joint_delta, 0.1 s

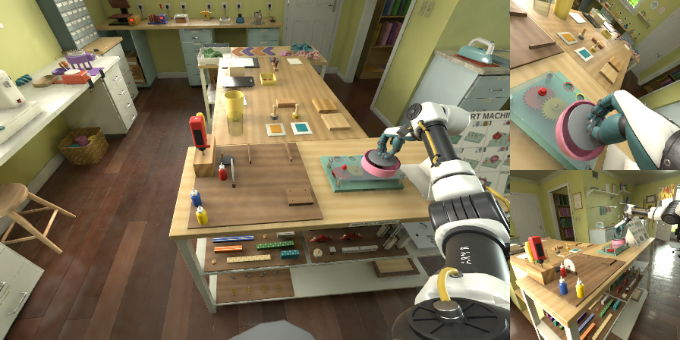R joints 35 61 55 61 -68 -23, 457 -703 120, 1 -1 -100, 99 -16 1, 4, tips 15 38 124, 23 59 125, 6 55 125, -10 43 56, -22 42 51. Torso joints 390. Base. Head -23 42. Camera 75 -39 617, 67 -28 -69, -39 -92 0

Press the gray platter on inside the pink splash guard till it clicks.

R475502505514524500496t501514495i498491496m500494497r500500500l500500500 B500500500
